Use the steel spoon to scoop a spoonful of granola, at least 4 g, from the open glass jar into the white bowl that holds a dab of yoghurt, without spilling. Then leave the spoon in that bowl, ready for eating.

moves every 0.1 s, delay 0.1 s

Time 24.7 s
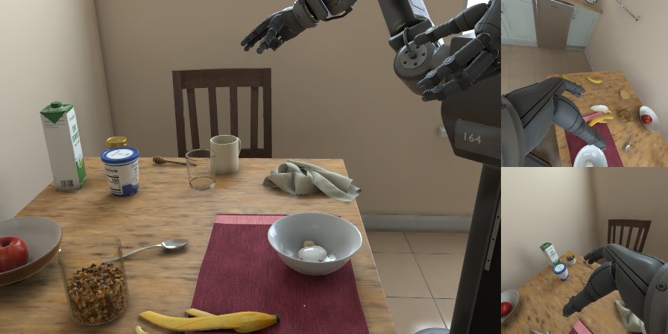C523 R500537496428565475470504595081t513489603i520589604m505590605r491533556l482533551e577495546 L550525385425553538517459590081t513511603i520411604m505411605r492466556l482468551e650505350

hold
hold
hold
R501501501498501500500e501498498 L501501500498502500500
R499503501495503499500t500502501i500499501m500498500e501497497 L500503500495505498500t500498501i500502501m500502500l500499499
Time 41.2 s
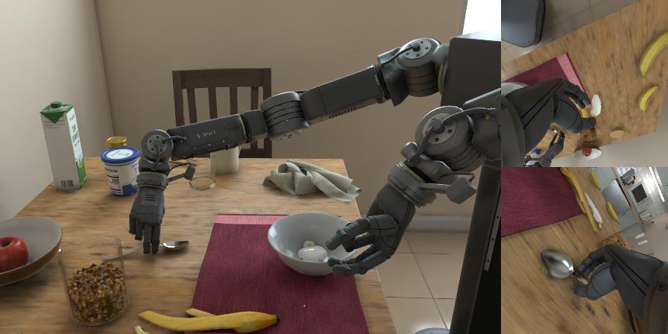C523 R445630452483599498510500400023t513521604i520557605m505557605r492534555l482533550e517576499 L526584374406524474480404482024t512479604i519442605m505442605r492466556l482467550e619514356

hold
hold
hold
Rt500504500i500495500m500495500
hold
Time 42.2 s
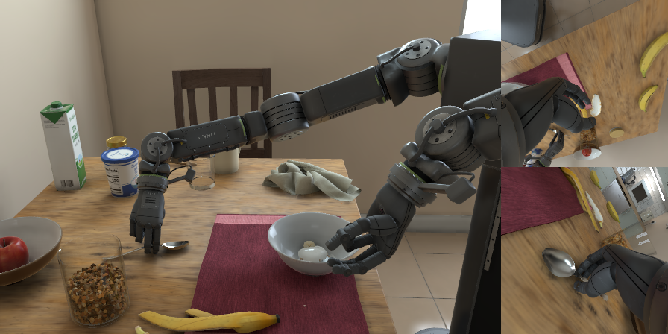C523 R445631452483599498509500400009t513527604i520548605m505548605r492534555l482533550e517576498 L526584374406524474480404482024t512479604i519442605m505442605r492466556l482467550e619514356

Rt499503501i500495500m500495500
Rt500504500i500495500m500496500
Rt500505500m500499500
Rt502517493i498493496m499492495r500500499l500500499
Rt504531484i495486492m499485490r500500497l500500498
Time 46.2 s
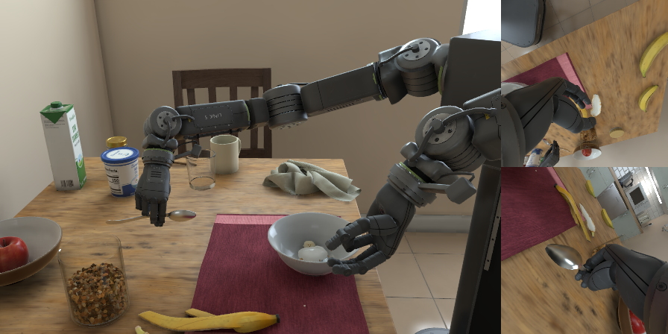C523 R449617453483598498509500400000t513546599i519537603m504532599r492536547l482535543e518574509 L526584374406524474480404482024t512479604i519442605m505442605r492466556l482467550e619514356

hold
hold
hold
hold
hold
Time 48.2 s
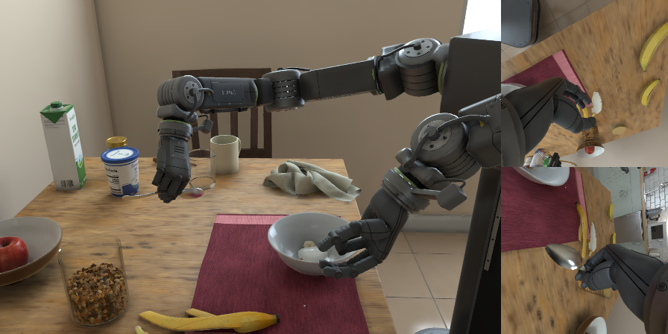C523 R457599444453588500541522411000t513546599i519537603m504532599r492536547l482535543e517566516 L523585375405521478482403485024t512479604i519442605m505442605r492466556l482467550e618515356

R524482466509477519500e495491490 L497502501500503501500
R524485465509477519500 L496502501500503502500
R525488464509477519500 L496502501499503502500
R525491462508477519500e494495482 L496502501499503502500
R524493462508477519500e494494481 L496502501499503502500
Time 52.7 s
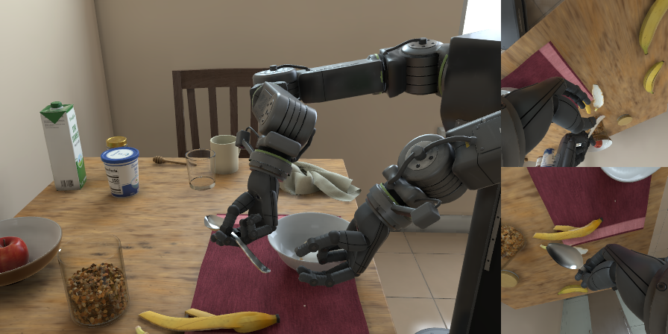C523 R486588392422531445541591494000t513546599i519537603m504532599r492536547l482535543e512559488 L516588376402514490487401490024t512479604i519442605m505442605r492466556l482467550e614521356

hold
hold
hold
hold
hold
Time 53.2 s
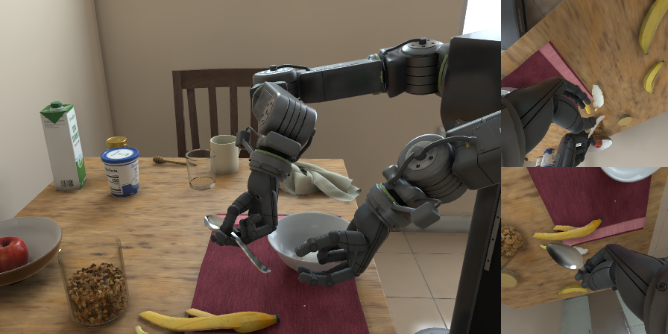C523 R486588392422531445541591494000t513546599i519537603m504532599r492536547l482535543e512559488 L516588376402514490487401490024t512479604i519442605m505442605r492466556l482467550e614521356

hold
L499499500
L497499501501501499500
L491499502501502497500e491501507
L486499503501502496500e488503509
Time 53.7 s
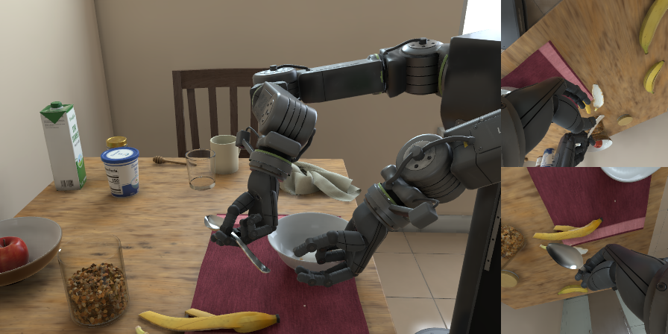C523 R486588392422531445541591494000t513546599i519537603m504532599r492536547l482535543e512559488 L515588376402515490486402490024t512479604i519442605m505442605r492466556l482467550e614521356

L481499504502502495500e486510508
L479499505502503494500i500501500e485516506
L480500504m500501500e486519504
L482501503501502497500t500499500e487521503
L486502501501501498500t501495499i500503499m500502499r500500499l500500499e490519502
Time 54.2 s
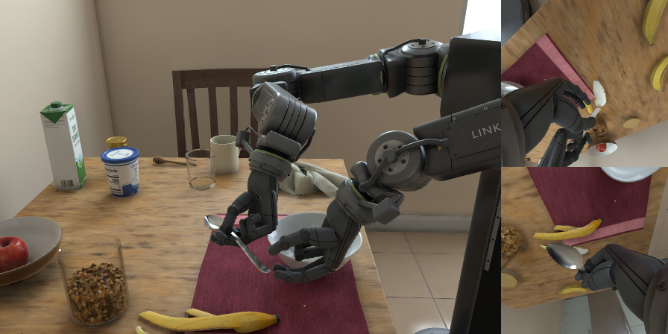C523 R486588392422531445541591494000t513546599i519537603m504532599r492536547l482535543e512559488 L507588378403522494478403488023t512479604i519443605m505443605r492466556l482467550e609524359

L489502501t500499500i501500500m500501500e492518501
L492501500t500495499i500503499m500502499e495515500
Lt501490498i499505499m500505499r500500498l501500498e496513499
Lt500502501i500499501m500500501r500500501l501500500
L500499500i500497501m500498501r500500501
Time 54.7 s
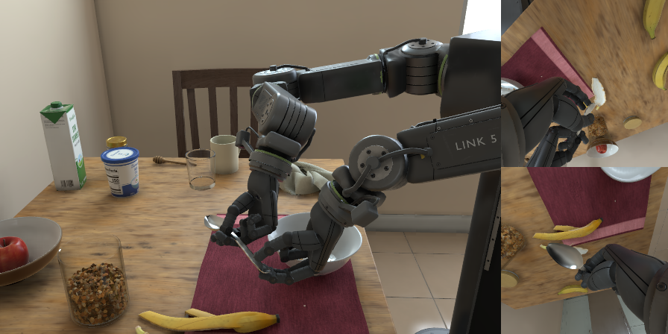C523 R486589392422531445541591494000t513546599i519537603m504532599r492536547l482535543e512559488 L502589378403524495477404488011t513471603i519448604m505447604r492466554l482467549e606531360

hold
Lt500499500i500503500m500503500l500500501
Lt500494500i500506500m500505500
L502500500
Lt500495500i500506500m500505500
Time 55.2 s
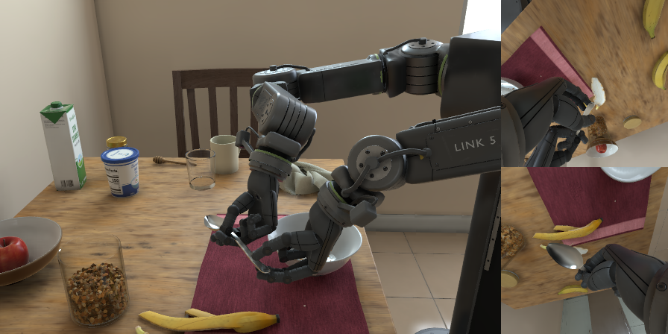C523 R486588392422531445541591494000t513546599i519537603m504532599r492536547l482535543e512559488 L502589378403524495477403488013t513473605i520448606m505448605r492466555l482467550e606531359

Lt500495500i500506500m500505500
Lt500496500i500506500m500505500
Lt500495500i500506499m500505500
Lt500495500m500505500
Lt501492497i499505498m500503498
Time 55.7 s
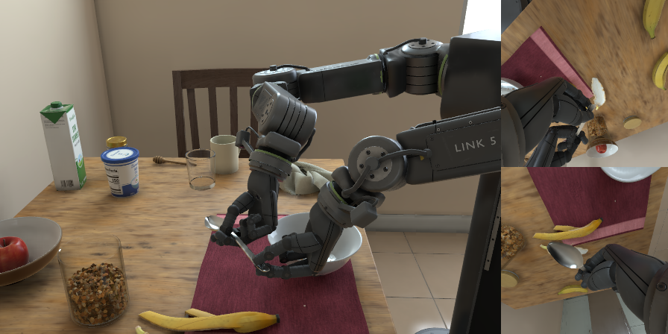C523 R486588392422531445541591494000t513546599i519537603m504531599r492536547l482535543e512559488 L502589378403524495477403488000t513468605i520456606m505454606r492466555l482467550e606531359

Lt503476488i497512495m499510494r500500498l500500498
R502499500500500501500 Lt505464476i495519490m498516488
Lt506462473i494521488m498518487r500500497
Lt506463475i493522488m498519487l501500498
R501499500 Lt506464475r500500498
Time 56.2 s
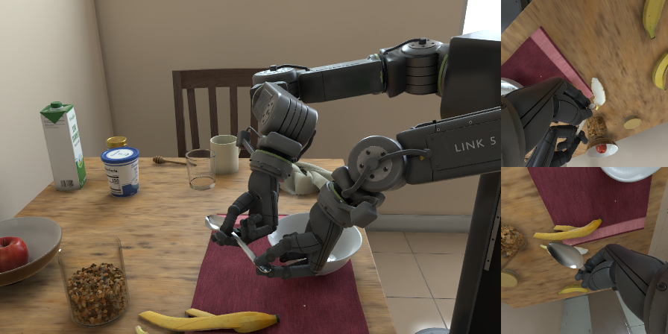C523 R486588392422530445540591494000t513546599i519537603m504531599r492536547l482535543e512559488 L502589378403524495477403488000t513464603i520456606m506455605r492466553l482467548e606531359

Lr500500498l501500498
Lr500500498l500500498
hold
Lr500500498l500500498
hold
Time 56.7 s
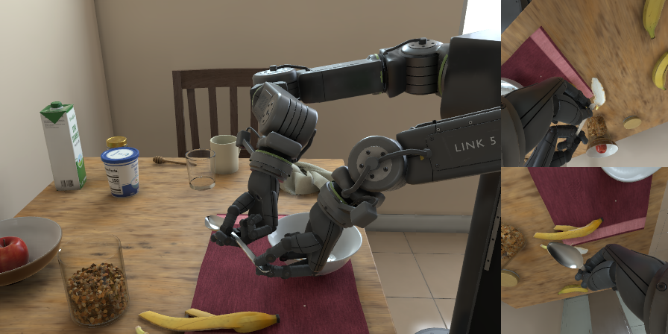C523 R486588392422530445540591494000t513546599i519537603m504531599r492536547l482535543e512559488 L502589378403524495477403488000t513464604i520457606m505455605r492467550l482467545e606531359

hold
Li493522487r500499499l500499499
hold
hold
hold
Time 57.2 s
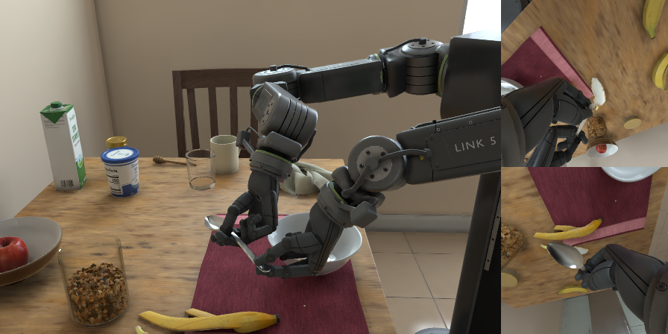C523 R486588392422530445540591494000t513546599i519537603m504531599r492536547l482535543e512559488 L502589378403524495477403488000t513464604i520457606m505455605r492466548l482466544e606531359

Lr499499499l500499499
hold
hold
hold
Lt507464475r500499499
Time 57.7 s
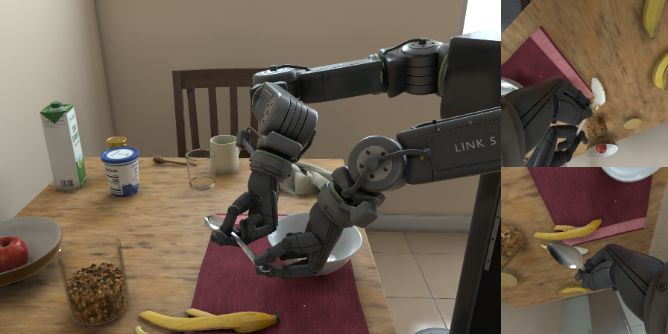C523 R486588392422530445540591494000t513546599i519537603m504531599r492536547l482535543e512559488 L502589378403524495477403488000t513464604i520457606m505455605r491465547l482465543e606531359

hold
hold
hold
hold
hold
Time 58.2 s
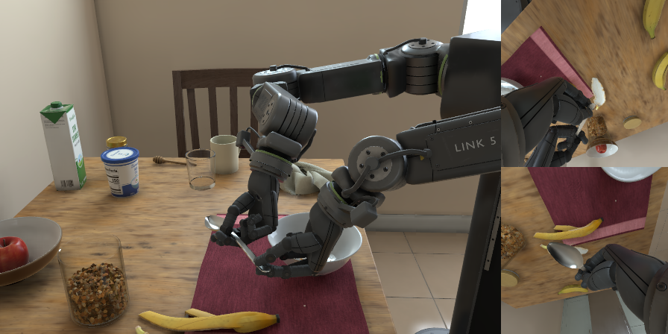C523 R486588392422530445540591494000t513546599i519537603m504531599r492536547l482535543e512559488 L502589378403524495477403488000t513464604i520457606m505455605r491464547l482465543e606531359

hold
hold
hold
hold
hold
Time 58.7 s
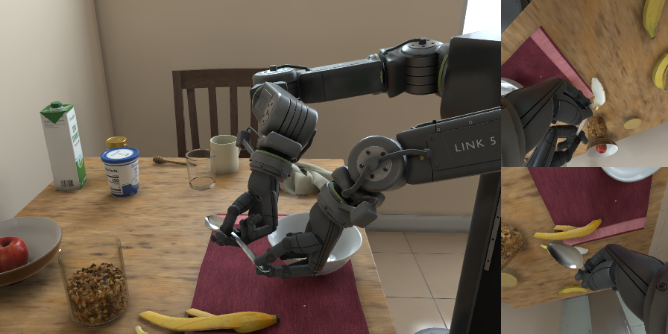C523 R486588392422530445540591494000t513546599i519537603m504531599r492536547l482535543e512559488 L502589378403524495477403488000t513464604i520457606m505455605r491464547l482465543e606531359

hold
hold
hold
hold
hold
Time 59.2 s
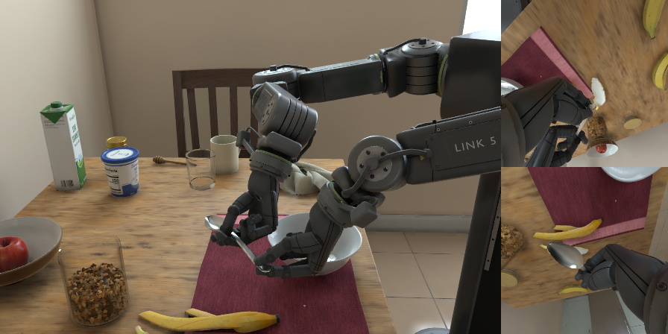C523 R486588392422530445540591494000t513546599i519537603m504531599r492536547l482535543e512559488 L502589378403524495477403488000t513464604i520457606m505455605r491464547l482465543e606531359

hold
hold
hold
hold
hold
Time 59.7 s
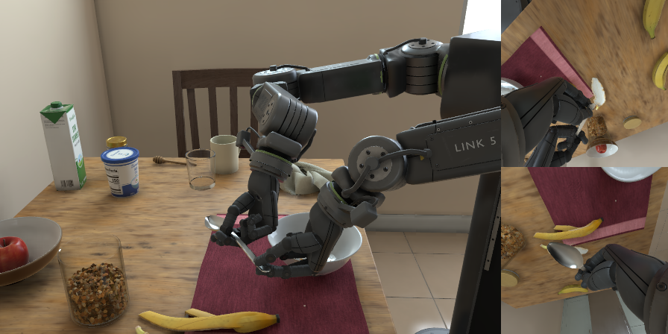C523 R486588392422530445540591494000t513546599i519537603m504531599r492536547l482535543e512559488 L502589378403524495477403488000t513464604i520457606m505455605r491464547l482465543e606531359

hold
hold
Li493523487m498519488
hold
hold
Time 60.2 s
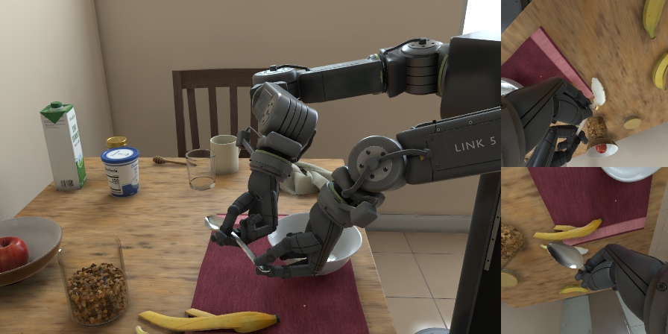C523 R486588392422530445540591494000t513546599i519537603m504531599r492536547l482535543e512559488 L502589378403524495477403488000t513464604i520457606m505455605r491464547l482465543e606531359

hold
hold
hold
hold
hold
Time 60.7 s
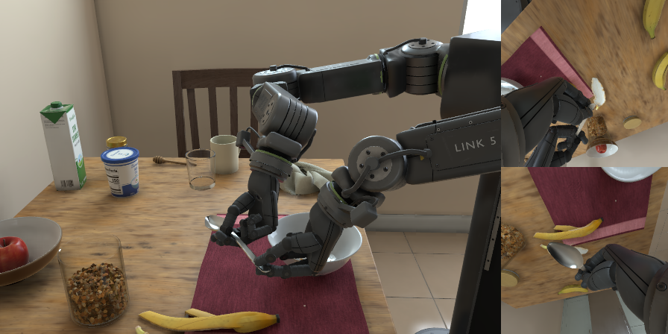C523 R486588392422530445540591494000t513546599i519537603m504531599r492536547l482535543e512559488 L502589378403524495477403488000t513464604i520457606m505455605r491464547l482465543e606531359

hold
hold
hold
hold
hold
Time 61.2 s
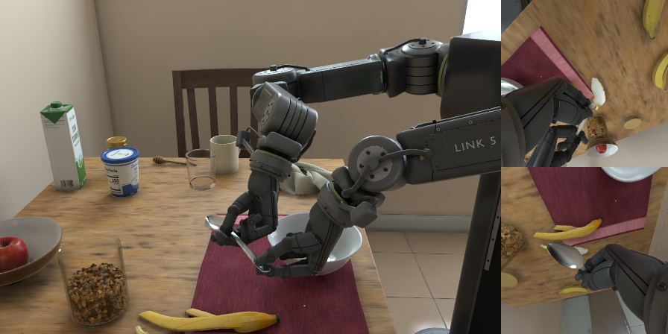C523 R486588392422530445540591494000t513546599i519537603m504531599r492536547l482535543e512559488 L502589378403524495477403488000t513464604i520457606m505455605r491464547l482465543e606531359

hold
hold
hold
Lt507465476i493524486m498519487
Rt505521485i496487492m499493495
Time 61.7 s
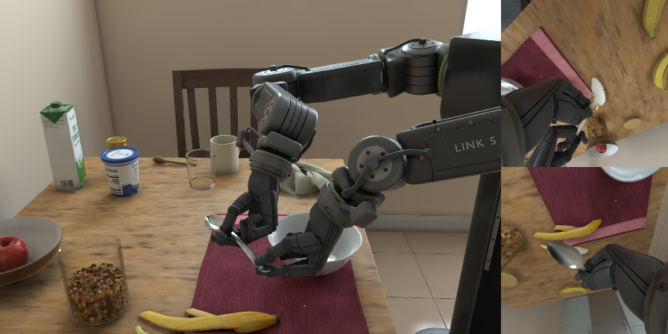C523 R486588392422530445540591494000t513546599i519537603m504531599r492536547l482535543e512559488 L502589378403524495477403488000t513464604i520457606m505455605r491464547l482465543e606531359

Rt502509495i498494497m500497498
Rt500499500i500501500m500501500
Rt500499500i500501500
Rt500499500i500501500m500502501
Rt500498500i500502500m500503501
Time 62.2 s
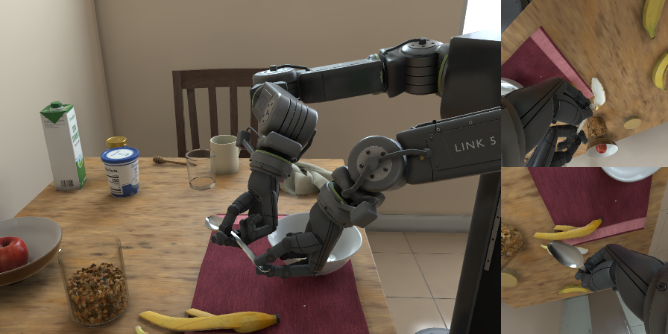C523 R486588392422530445540591494000t512545599i519539604m504532599r492536547l482535543e512559488 L502589378403524495477403488000t513465604i520457606m505455605r491464547l482465543e606531359

Rt500495501i500505500m500506502
Rt500483503i501513501m500518505r500499504l500500502
Rt499474505i502517503m499524507l500498504
Rt499471505i503518503m499527508r500498508l501497504
Rt498477504i501514502r500499505l500498504
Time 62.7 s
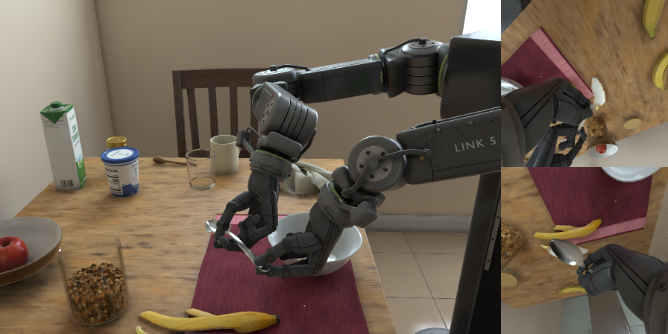C523 R486588392422530445540591494007t513531602i521553605m504548603r492535551l482534546e512559488 L502590378403524495477403488000t513465604i520457606m505455605r491464547l482465543e606531359

Rm501509501r500499503l500500502
Rt500496501i499504500m501504501r500500501l500500501
Rl501500501
Rt501500501i499501499m501501500
Rl500500501
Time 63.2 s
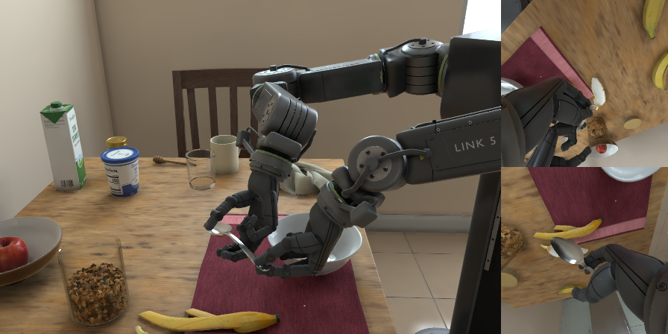C523 R486588392422530445540591494035t512515604i521563606m504563606r492534555l482533549e512559488 L502590378403524495477403488000t513465604i520457605m505455605r491464547l482465543e606531359

Rl500500501
R502499501
R504498502t500498500i500501500m500502500
R509496505t500497500i500503500m500504500
R515494509t500498500i500501500m500502500e499494507
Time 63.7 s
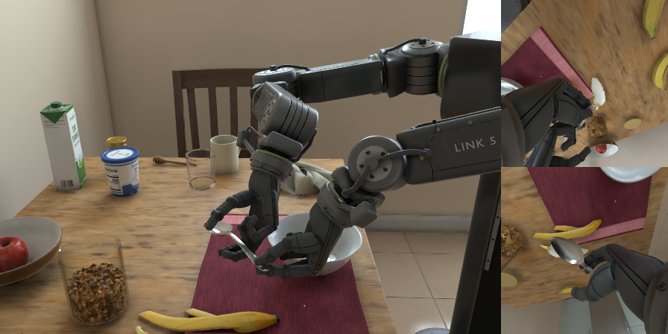C523 R487588392422530445540591494037t512515604i520564605m505564605r492534555l482533550e512559488 L502590378403524495477403488000t513465604i520457605m505455605r491464547l482465543e606531359

R520492514t500494500i500506500m500506500e498487513
R523491517t500498500i500501500m500501500e498483516
R518494522502497502500t500494500i500506500m500506500e500488518
R509499525503494505500t500499500i500501500m500501500e501492525
R495506532505491508500t500494500i500506500m500506500
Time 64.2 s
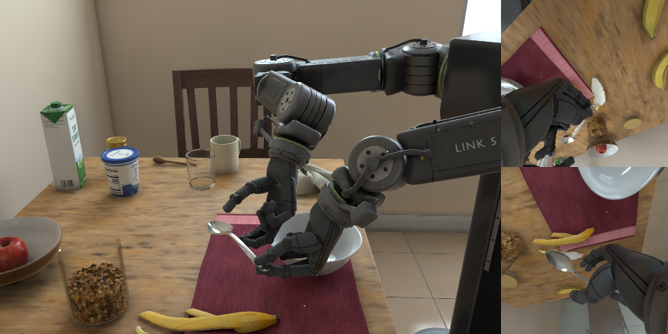C523 R494586399422530444539592495048t512509604i520570605m505570605r492534555l482533550e512554494 L502589378403524495477403488000t513465604i520457605m505455605r491464547l482465543e606532359

R483513537507488512500t500499500i500501500m500501500
R474517540508485514500t500494500i500506500m500506500
R469519540509483516500t500498500i500501500m500501500
R467519536510482518500t500493500i500506500m500506500
R466517530510481520500t500497500i500502500m500501500
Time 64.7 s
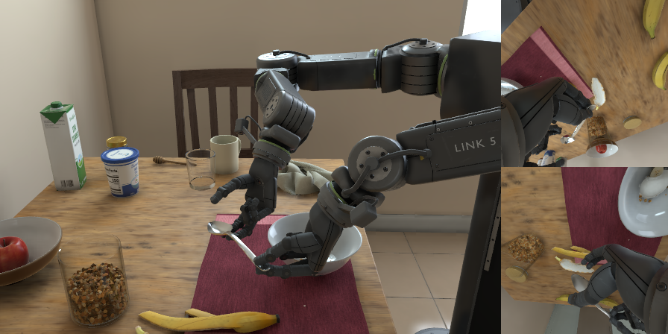C523 R485591414430522432521597510058t512504604i520574605m505575605r492534555l482533550e514554510 L502589378403524495477403488000t513465604i520457605m505455605r491464547l482465543e606532359

R465515523511481522500t500494500i500507500m500506500
R464513518511480524500i500504500m500502500
R464513515512480525500t501494500i500506500m500507500
R464512514512480525500t501497500i500503500m500503500
R463512513512480525500t500495499i500505499m500507499e502501504
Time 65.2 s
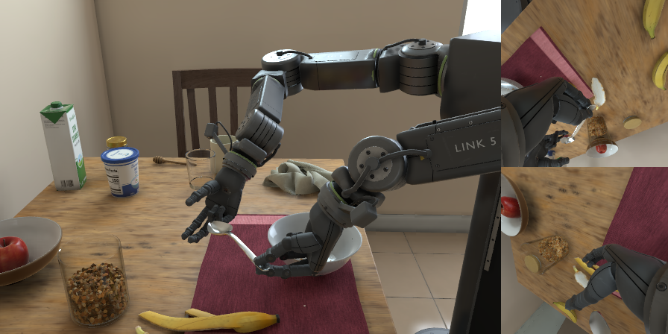C523 R470598422446513417484595526074t513496605i520583606m505582606r492534555l482533550e517556520 L502590378403524495477403488000t513465604i520457605m505455605r491464547l482465543e606532359

R463511513512480526500t500498500i500502500m500503500e501500502
R463511513512480526500t500496499i500504499m500505500
R463511513512480526500t500499500i499500500m500501500
R463511512512480525500t500498500i499501500m500502500
R463511512512480525500m500501500
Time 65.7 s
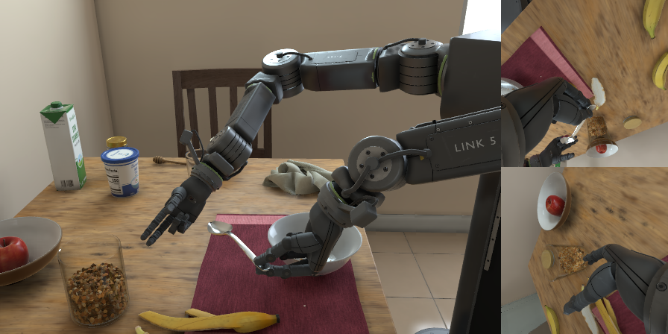C523 R455603426467512406443577529081t513491604i520585606m505587605r492534555l482533550e518556521 L502590378403524495477403488000t513465604i520457605m505455605r491464547l482465543e606532359

R465510511512480525500t500498500i500504499m500502500
R467509510512481526500
R472507507511484526500
R479505504510488527500
R487503501509491527500
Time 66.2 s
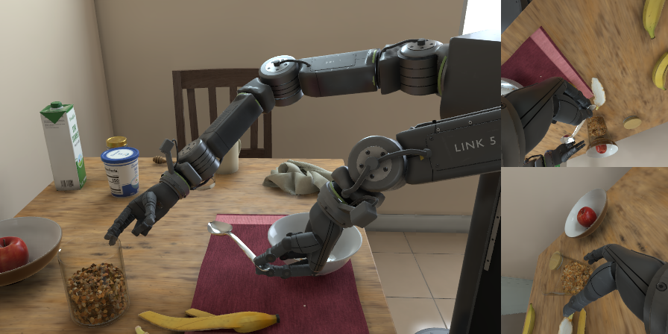C523 R441607430488519403413546520081t513489603i520588605m505589605r492534555l482533550e517560517 L502590378403524495477403488000t513465604i520457605m505455605r491464547l482465543e606532359

R493502500508494528500
R496501501507497527500
R497501501506498525500
R498501503504499519500
R499500502502500512500
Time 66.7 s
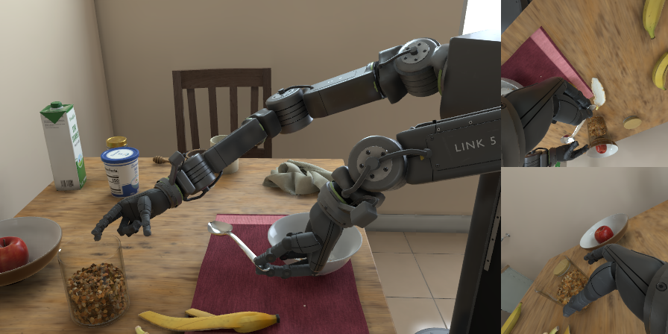C523 R438608430488526404401508515081t512490603i520589604m505589605r492534555l482533550e521577516 L502589378403524495477403488000t513465604i520457605m505455605r491464547l482465543e606532359

R500499501501500506500
R501499500
hold
hold
hold
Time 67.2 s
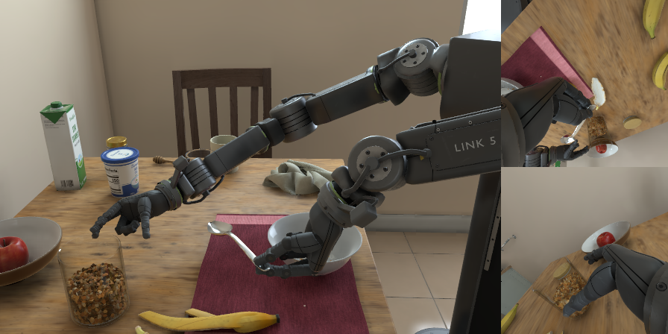C523 R437609430486526404401500515081t512490603i520589604m505589605r492534555l482533550e524583515 L502590378403524495477403488000t513465604i520457605m505455605r491464547l482465543e606532359

hold
hold
R502498499
hold
hold
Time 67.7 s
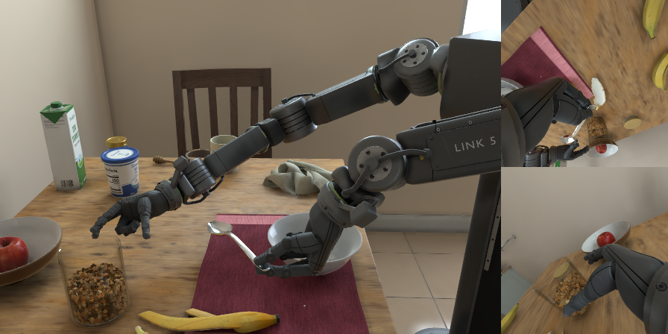C523 R438609430486526404401500515081t512490603i520589604m505589605r492534555l482533550e524583515 L502589378403524495477403488000t513465604i520457605m505455605r491464547l482465543e606532359

R502499499
hold
hold
hold
hold
